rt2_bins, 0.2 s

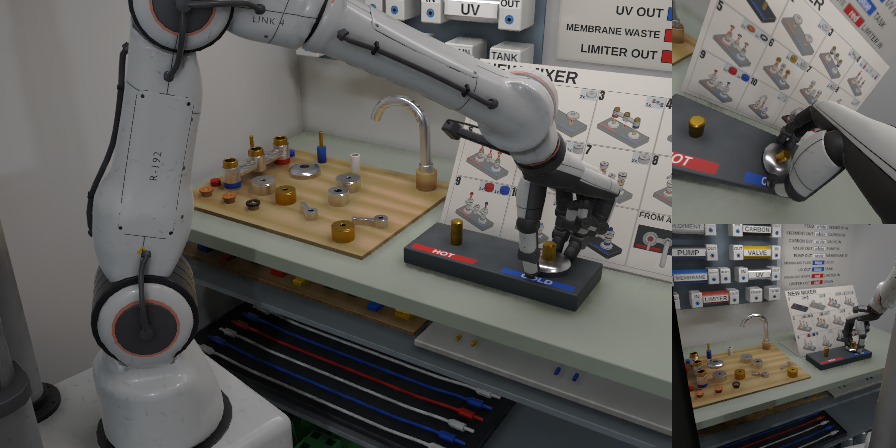R 605 -199 51, 1 0 -100, 100 0 1, 58, tips 21 22 176, 34 101 178, 9 100 178, -14 60 80, -31 59 72. Base. Camera -274 -738 587, 59 68 -43, 74 -67 -4

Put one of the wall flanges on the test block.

0 128 128 128 128 128 128 174 128 126 129 129 130 129 128 129 128 128 128 128 128 128 128 128 128 128
